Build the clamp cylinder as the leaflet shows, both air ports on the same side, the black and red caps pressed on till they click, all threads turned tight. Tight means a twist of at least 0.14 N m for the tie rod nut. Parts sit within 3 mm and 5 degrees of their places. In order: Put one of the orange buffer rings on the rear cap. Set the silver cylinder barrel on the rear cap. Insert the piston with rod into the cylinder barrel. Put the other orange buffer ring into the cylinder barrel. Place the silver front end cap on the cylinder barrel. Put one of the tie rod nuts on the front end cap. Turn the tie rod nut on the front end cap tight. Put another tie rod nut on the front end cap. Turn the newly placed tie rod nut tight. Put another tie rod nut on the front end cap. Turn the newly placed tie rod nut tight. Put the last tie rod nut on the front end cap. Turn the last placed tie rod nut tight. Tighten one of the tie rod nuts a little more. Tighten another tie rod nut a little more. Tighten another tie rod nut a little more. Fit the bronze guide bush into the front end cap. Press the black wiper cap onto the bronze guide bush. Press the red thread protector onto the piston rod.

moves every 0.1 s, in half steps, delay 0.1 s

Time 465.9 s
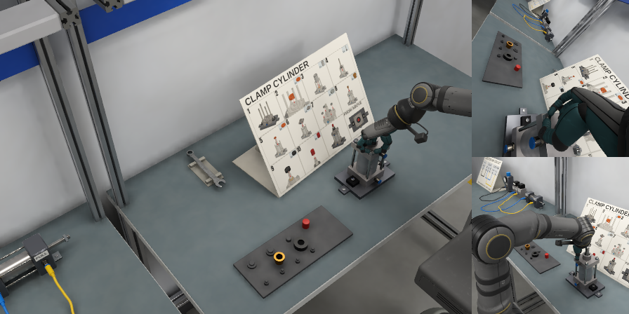C546 R580768511500600500401500511002t515529591i515549592m505537553e659699458

R501502501500540500500
R501502501500540500500
R501502501500540500500
R500502500500540500500
R500502500500538500500
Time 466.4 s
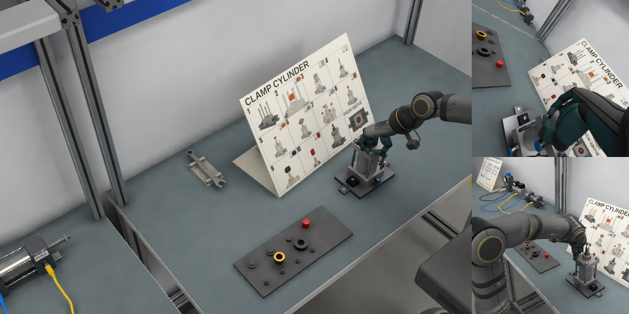C546 R580768511500600500408500540002t515529591i516549592m505537553e662699454

R500500500500526500500
R500500500500514500500
hold
hold
hold
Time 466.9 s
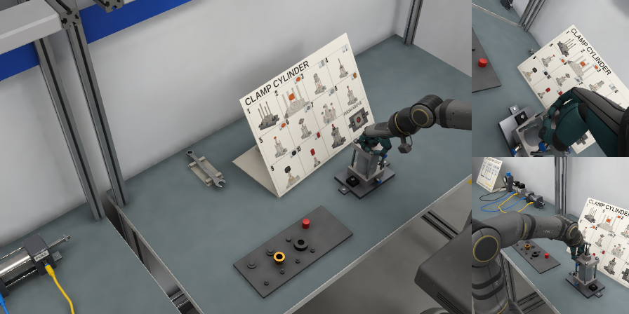C546 R580768511500600500417500556002t515529591i515549592m505537553e662699451

Rt502514492i503485490
Rt500500499i500499500
Rt500499500i500501500
Rt500498500i500502500
Rt500497500i500503500
Rt500497500i500503500
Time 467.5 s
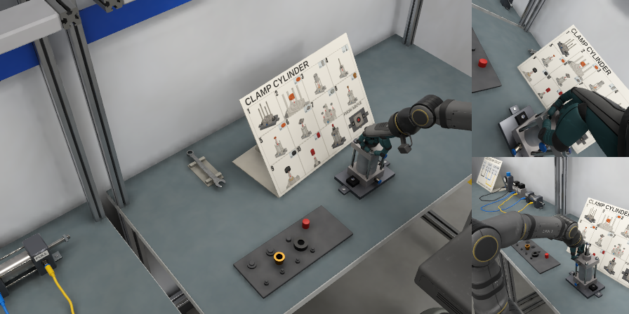C546 R580768510500600500417500556004t515527590i515551593m505537553e662699451

Rt500495500i499505499m500499503
Rt500497500m500500505
Rm500500505
Rm500500505
Rm500500504
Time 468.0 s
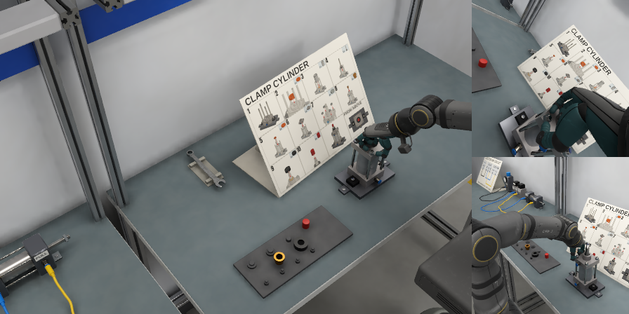C546 R580768510500600500417500556011t515523590i514556592m505537558e662699451

Rm500500504
Rm500500502
Ri500499500
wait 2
R500500503500486500500
R500502503500470500500
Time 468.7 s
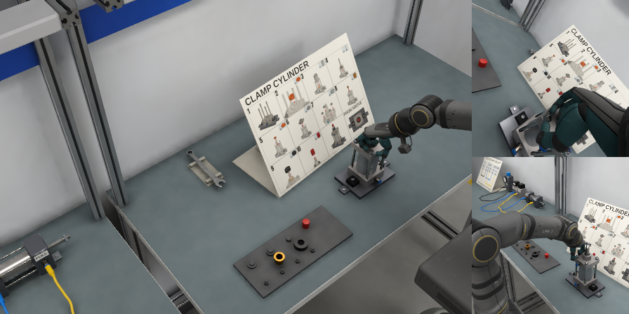C546 R580768510500600500417500555010t515523590i514556592m505537562e662699451

R498502504500460500500
R498500504500458500500
R500498503499458501500
R500500503499458501500
R500500503499458501500
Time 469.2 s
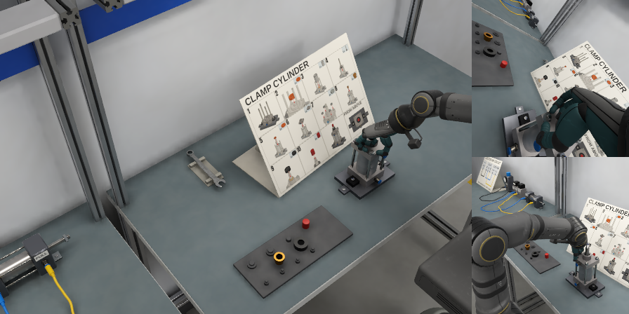C546 R580768511500600500404500528010t515523590i514556592m505537562e661699455

R499500501500458500500
R500500500500458500500
R500500500500458500500
R500500503500458500500
R500500503500458500500
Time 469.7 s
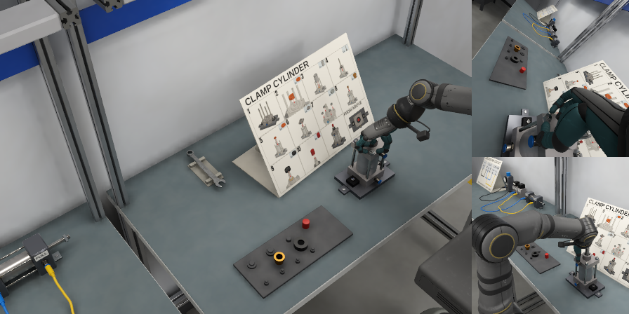C546 R580768511500600500400500496010t515523590i514556592m505537562e658699460

R499500501500458500500
R499500501500458500500
R499500501500458500500
R501500501500460500500
R501500501499474501500
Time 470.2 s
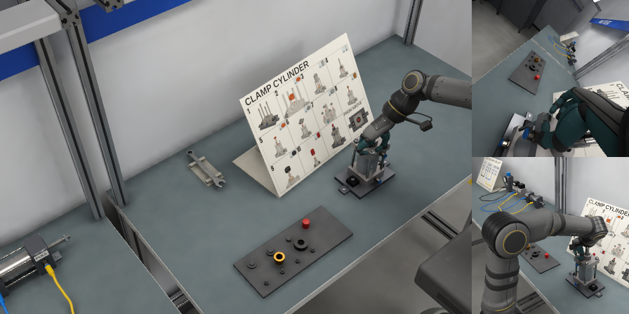C546 R580768511500600500407500463010t515523590i514556592m505537562e652700465

hold
hold
R500500500499500499500
hold
hold
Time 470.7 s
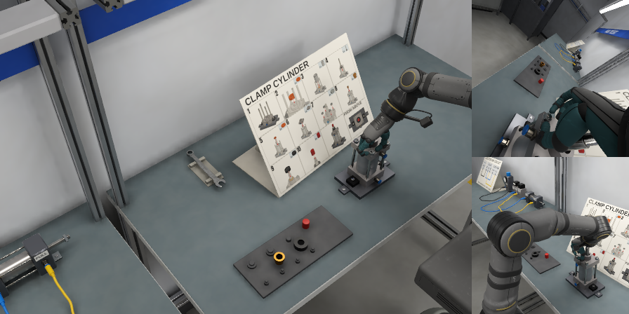C546 R580769511500600500410500456010t515523590i514556592m505537562e650701467

Rt500503500i500497500
Rt500505500i501495500
hold
R500498500i501495500
Ri500495500
Rt500497500i500499500
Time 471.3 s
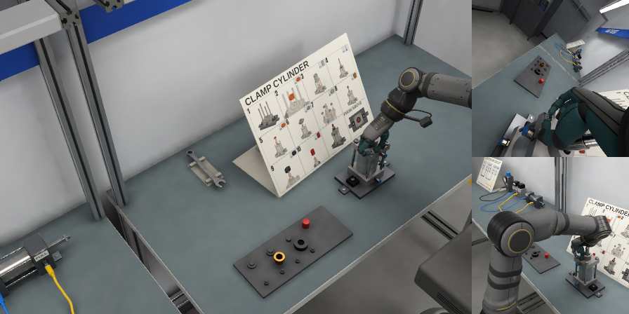C546 R580768510500600499410500456004t515527591i515550592m505537562e650701468

Rt501508495i502491494m500500499
Rt502518489i504483487m500500497
Rt503524484i505478481
Rm500500497
Rt504525483i506476480m500500497
R500500503
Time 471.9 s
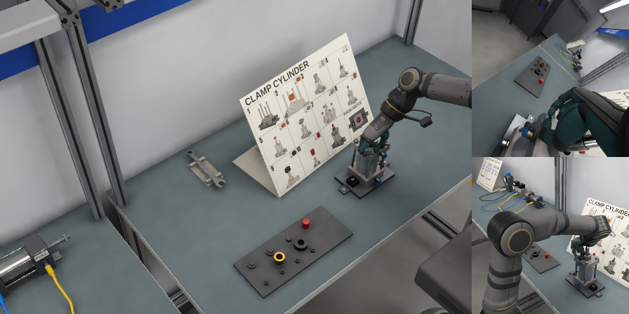C546 R580768510500600499410500456002t515528590i516549592m505537559e650701467

Rt504525482i506475479m500500497
hold
hold
Rm500500498
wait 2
Rm500501499
hold
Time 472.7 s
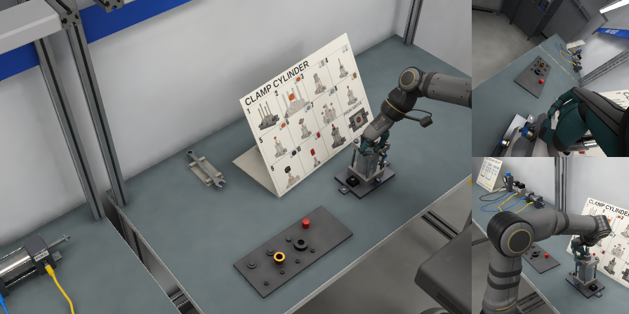C546 R580768510500600499410500456002t514528591i515549592m505538553e650701467

hold
R500502503500514500500
R500502503500528500500
R500502503500540500500
R500502503500542500500
R500502503500542500500
R500502503500542500500
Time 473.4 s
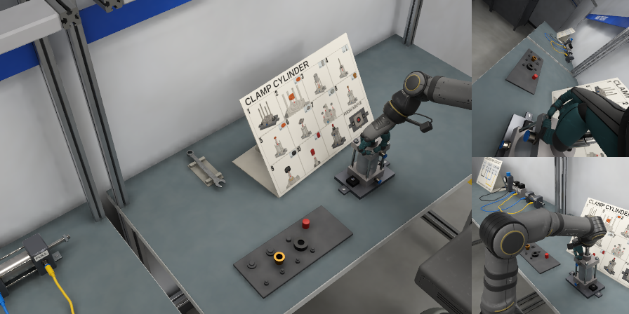C546 R580768510500600500403500475002t515528591i515549592m505538553e653700464

R500502503500542500500
R500502503500542500500
R500502503500542500500
R500502503500542500500
R500502503500542500500
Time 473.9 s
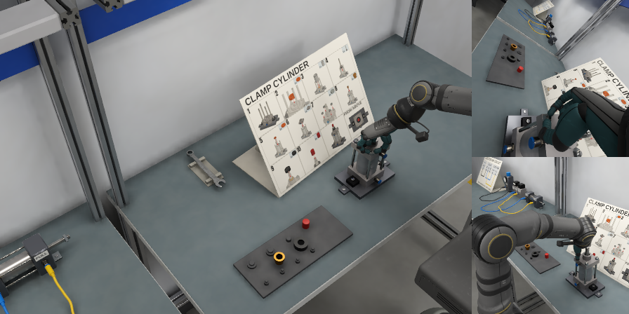C546 R580768510500600500400500507002t515528591i515549592m505538553e659699459

R501502501500542500500
R501502501500542500500
R501502501500542500500
R501502501500542500500
R500502503500540500500
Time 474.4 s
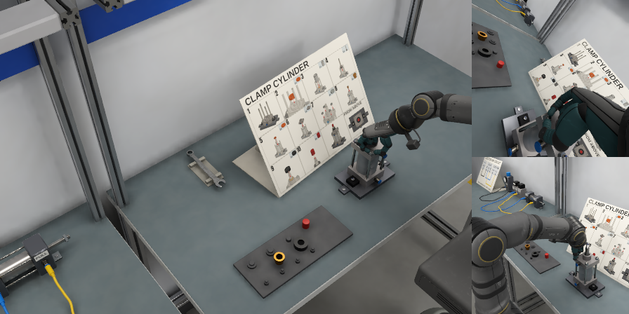C546 R580768511500600500408500539002t515528591i515549593m505538553e662699454

R500502503500528500500
hold
hold
hold
Rt503520487i505480484
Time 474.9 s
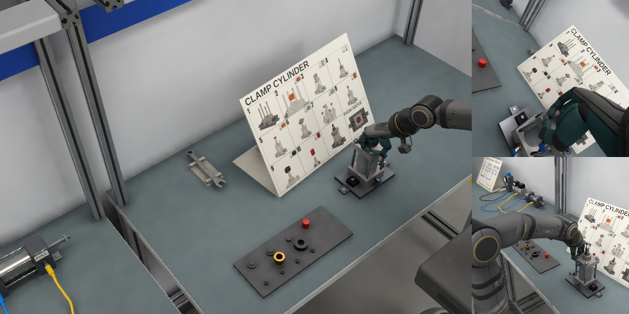C546 R580768511500600500417500556002t515528591i515549593m505538553e662699452

Rt501508497i501492496
Rt500499500i500501500
Rt500498500
Rt500498500i500503500
Rt500497500i500503500
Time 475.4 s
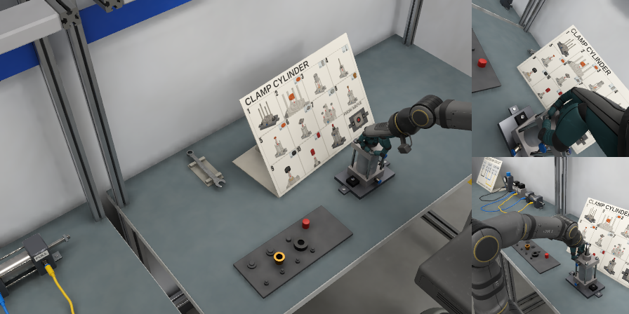C546 R580768511500600500417500556004t515527591i515550593m505538553e662699452

R501500501t500494500i500506499m500500501
Ri499505499m500499504
Rt500498500
Rm500499508
Rm500500507
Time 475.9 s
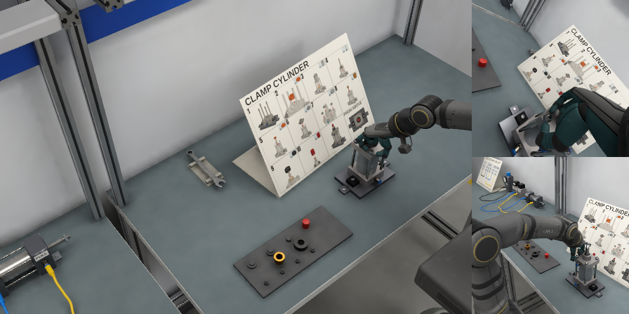C546 R580768511500600500417500556012t515522591i514556592m505537557e662699452

Rt500501500m500501507
Rm500501506
Ri500499500
hold
Rm500500502
R500500503500498500500
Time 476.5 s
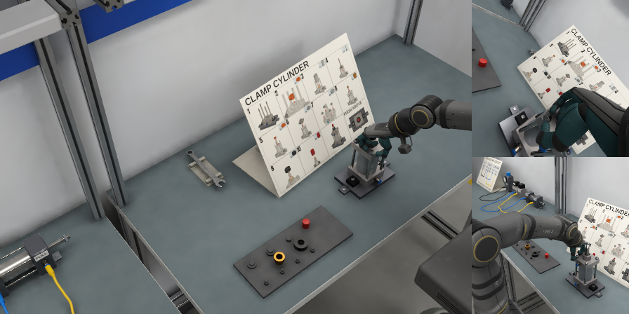C546 R580768510500600500417500555011t514523591i514556592m505537566e662699452

R500500503500486500500
R500500503500472500500m499500500
R500500503500462500500
R500500503499458501500m500500498
R500500503499458501500
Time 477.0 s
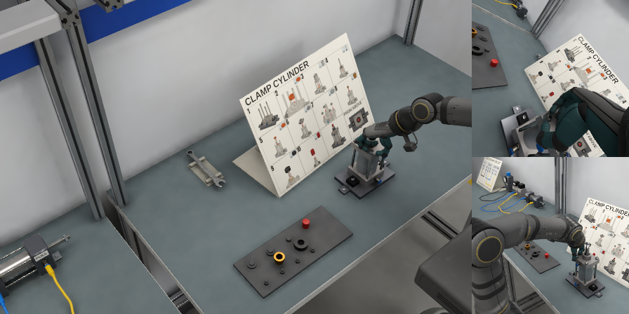C546 R580768511500600500409500541010t515523591i514556592m505537567e662699453

R499500501500458500500
R499500501500460500500m500500498
R499500501500460500500
R500500503500460500500m500500498
R500500503500458500500m500500498
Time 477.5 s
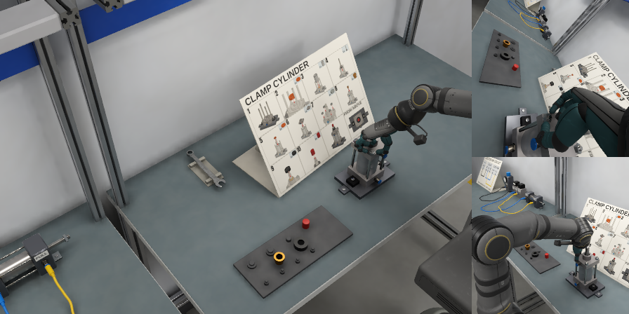C546 R580768511500600500400500510010t514523591i514555592m505537564e660699458

R499500501500458500500
R499500501500460500500
R499500501500460500500
R500500503500460500500
R501500501497458500500
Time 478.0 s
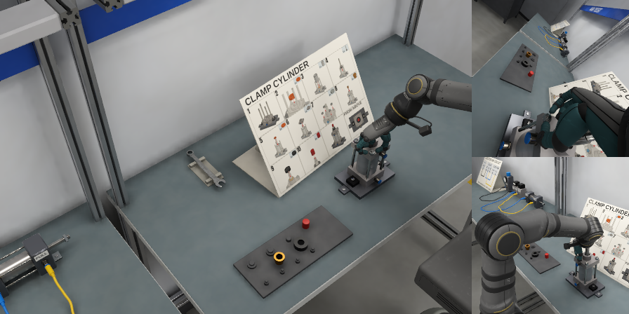C546 R580768511500600501402500478010t514523591i514555592m505537562e655699463

R501500501497462500500
R500500500500474500500
R499500501500488500500
hold
hold
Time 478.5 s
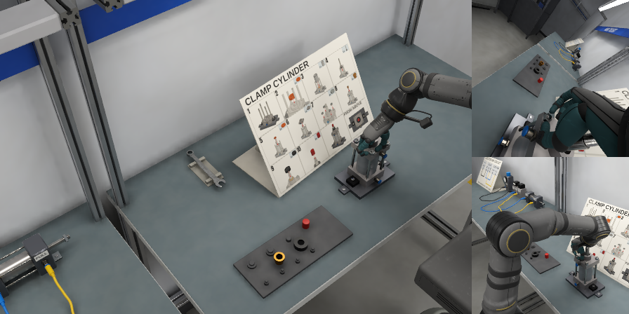C546 R580769511500600500409500458010t514523591i514555592m505537562e650700467

R501500501
Rt500503500i500497500
Rt500505500i501495500
R501498499i501495500
Ri501495500
Ri500495500
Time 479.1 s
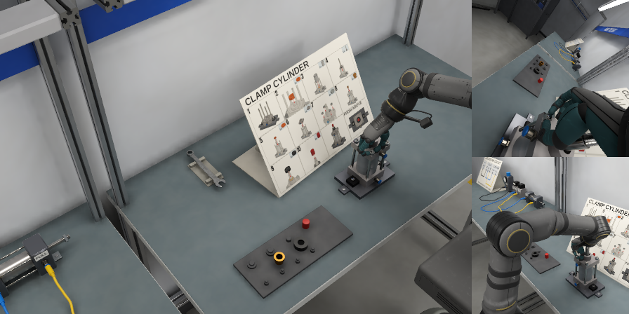C546 R580768510500600500409500458004t514527591i515551592m505537562e650700467

Rt500501498i500496498
Rt502512492i503487491m500500498
Rt503521485i505480483m500500497
Rt504524484i506478481
Rt504525483i506476480m500500497
hold
Rt504525482m500500497
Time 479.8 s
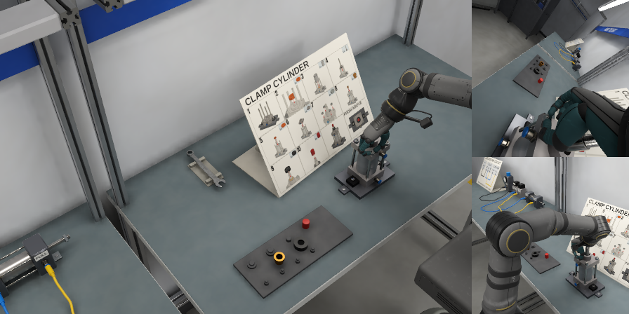C546 R580768510500600500409500458002t515528590i515549592m505537559e650700467

Ri506475479
hold
Ri506475478m500500498
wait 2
R501502501500514500500m500500498
R501502501500528500500
R501502501500540500500
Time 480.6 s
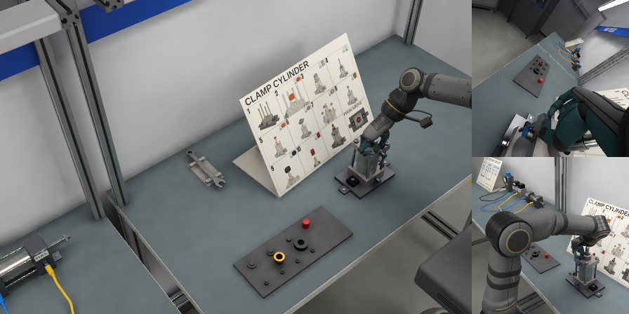C546 R580768510500600500409500459002t515528591i515549592m505537555e651700466

R503502503500542500500
R503502503500542500500
R503502503500542500500
R503500503500542500500
R503500503500542500500
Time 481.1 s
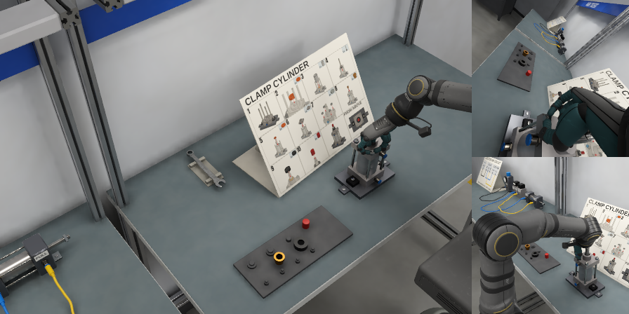C546 R580768510500600500401500489002t514528591i516549592m505537553e656699461

R503500503500542500500
R503500503500544500500
R503500503500544500500
R503500503500540500500
R503500503501528501500
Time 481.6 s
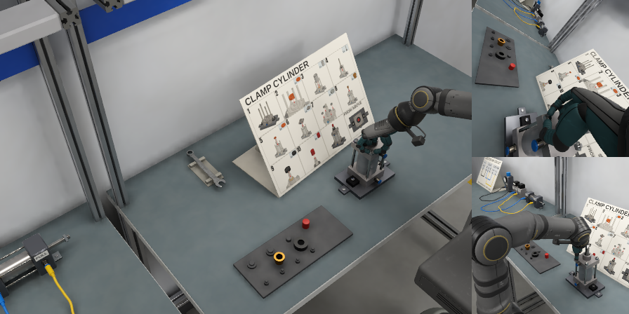C546 R580768510500600500402500522002t514529591i516549592m505537553e661699456

hold
hold
hold
R503500503499510499500
R503502503499518499500
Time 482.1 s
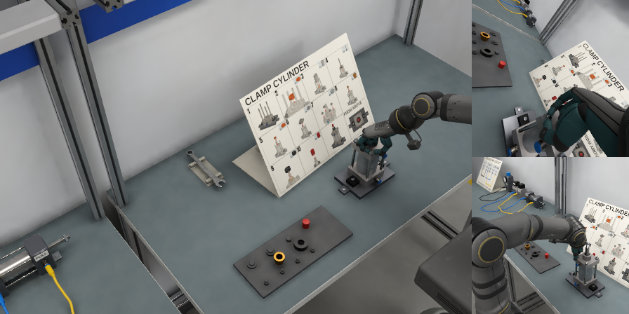C546 R580768510500600500406500534001t513529591i516549593m505537553e662699455

R503502503500524500500
R503502503500526500500
R503500503500526500500
R503500503500524500500
R503500503500518500500
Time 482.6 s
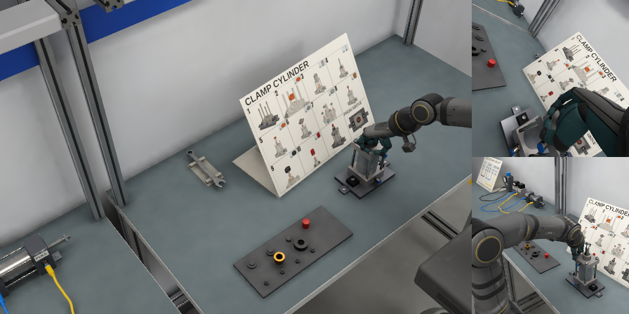C546 R580768510500600500412500548001t513529591i516549593m505537553e662699453

hold
hold
hold
Rt505520488i504479484m500501499
Rt502507497i501492496m500501500
Rt500499500i500501500m500499500
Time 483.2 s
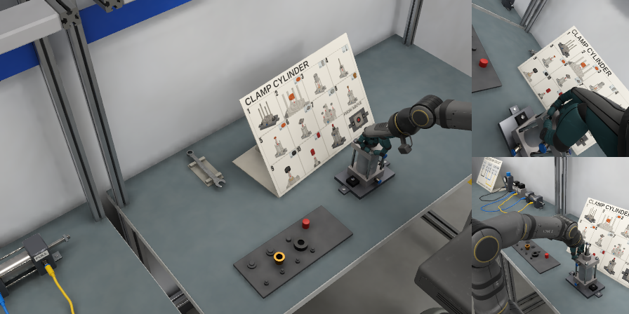C546 R580768510500600500416500555002t513529591i516549593m505537553e663699452

R503502503t500498500m500499501
Rt500498500i500502500
Rt500497500i500503500
Rt500495500i499506500m500500501
Rt501496500i499506499m500500505
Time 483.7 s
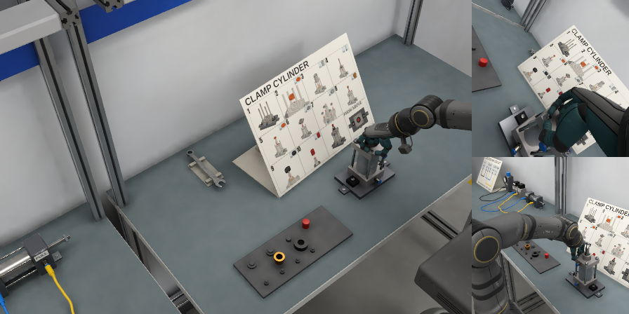C546 R580768511500600500417500555005t513526591i516552593m505537554e663699452

Ri499503499m500500505
Rm500500505
Rm500500504
Rm500500505
Rm500501505
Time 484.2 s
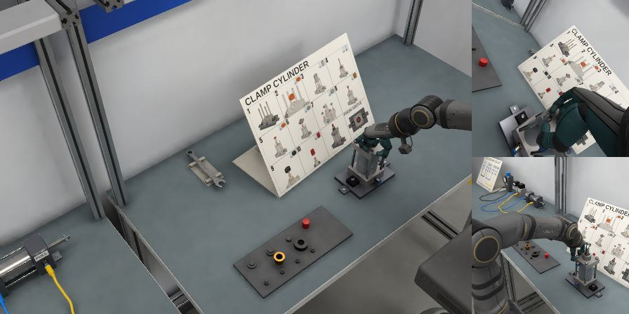C546 R580768510500600500417500555011t514523591i515556592m505536560e663699452

Rm500501505
hold
Rm500501502
R500500503499498501500
R500500503499486501500
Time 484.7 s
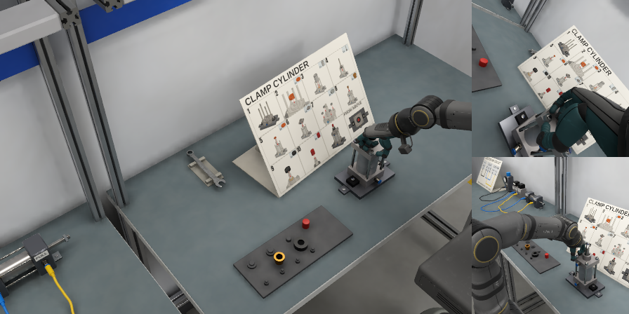C546 R580768510500600500416500555011t514523591i515556592m505537566e663699452

R500500503499472501500
R499500501500460500500
R497498503500458500500m500500498
R497498503500458500500
R500500503499458501500
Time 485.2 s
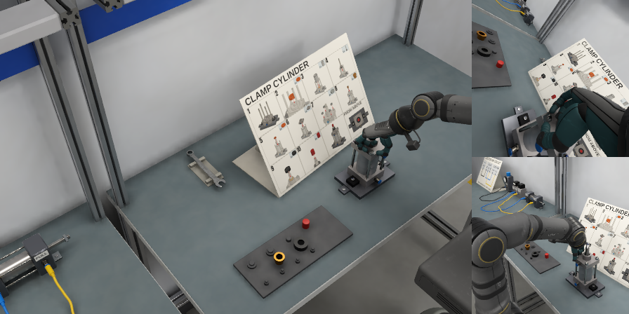C546 R580768511500600500406500534011t514523591i515556592m505537565e662699455

R500500503499458501500m500499498
R499500501500458500500
R499500501500458500500
R500500500500458500500
R500498503500458500500
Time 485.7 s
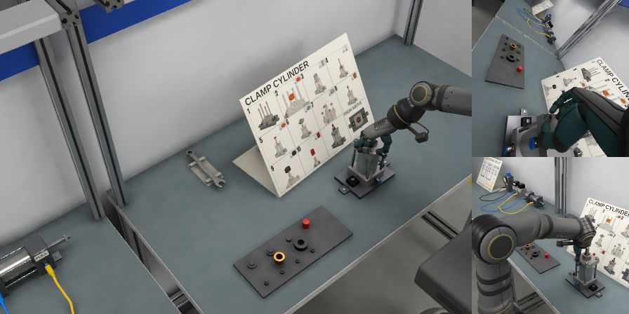C546 R580768511500600500400500501011t514523591i515556592m505537563e659699459

R501500501500458500500
R500500503500458500500
R500500500500458500500
R499500501500458500500
R500500500500458500500
